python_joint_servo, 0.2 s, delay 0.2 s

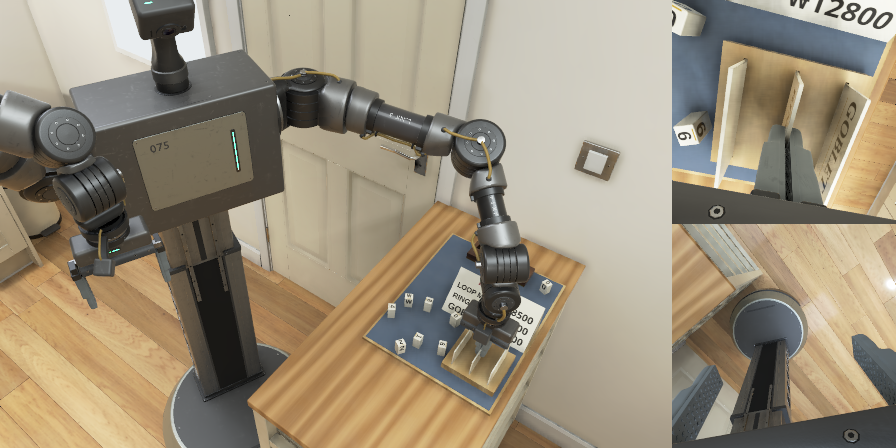R joints 154 25 -128 141 -43 32 -160, 336 -193 432, 0 0 -100, 0 -100 0, 110. L joints 85 45 -122 73 -55 6 56, 543 459 67, 0 0 -100, 91 42 0, 2. Torso joints 909. Base. Camera 1027 -174 1129, -65 35 -68, 47 88 0
right.servo_j([2.685, 0.435, -2.231, 2.466, -0.751, 0.557, -2.784])
right.gripper.move(0.110)
left.servo_j([1.481, 0.786, -2.129, 1.272, -0.956, 0.110, 0.971])
left.gripper.move(0.002)
torso.move(0.909)
base.move(0.000, 0.000, 0.000)

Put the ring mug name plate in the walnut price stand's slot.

right.servo_j([2.686, 0.435, -2.231, 2.467, -0.751, 0.557, -2.783])
left.servo_j([1.578, 0.834, -2.108, 1.366, -1.050, 0.107, 0.982])
left.gripper.move(0.000)
